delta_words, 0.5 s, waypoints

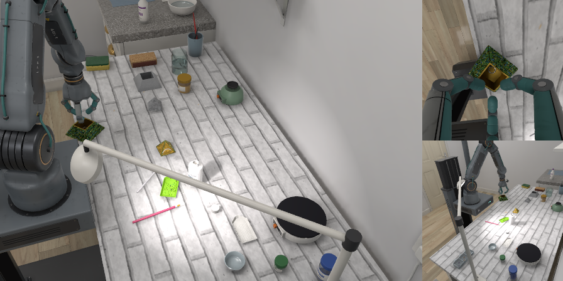R -407 933 1105, 0 100 0, 94 0 -33, 29, tips 0 -23 132, 20 11 132, -19 11 132. Camera 1003, 3 68 73, 100 -4 0

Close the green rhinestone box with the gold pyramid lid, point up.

R right 58 up 2 near 19 open 29t500485506i513507507m487508507
